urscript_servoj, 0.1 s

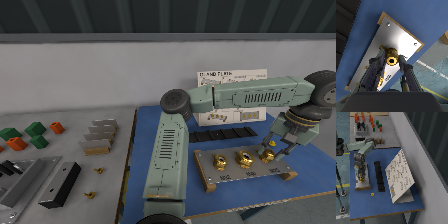R joints 9 107 71 101 69 104 121, 436 -411 970, 0 0 -100, -83 -56 0, 31. Torso joints 577. Base. Camera 243 -11 1323, 81 -11 -58, -13 -99 0
servoj([0.1524, 1.8709, 1.2366, 1.7689, 1.1980, 1.8194, 2.1033])
rq_move(188)
set_torso([0.577])
set_base([0.000, 0.000, 0.0000])

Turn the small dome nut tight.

servoj([0.1626, 1.8562, 1.2265, 1.7631, 1.2095, 1.8362, 2.5868])
rq_move(200)
set_base([0.000, 0.000, -0.0002])
